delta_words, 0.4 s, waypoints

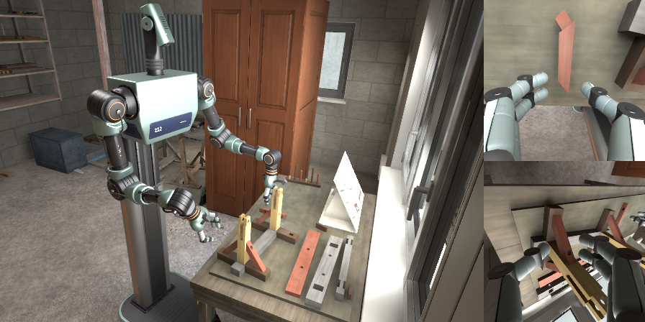R -90 732 990, 42 81 41, 24 -53 81, 38, tips 0 -28 146, 12 28 147, -12 27 147. L 163 818 1388, 0 100 0, -43 0 -90, 44, tips 0 31 145, 12 -30 146, -12 -30 146. Base. Camera 915, 1 40 92, 100 -3 0

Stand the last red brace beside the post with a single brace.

R right 1 tipaway 0 open 1t500500500i500500500m500500500 L right 1 down 38 near 1 cw 1t500500500i500500500m500500500 B500500500
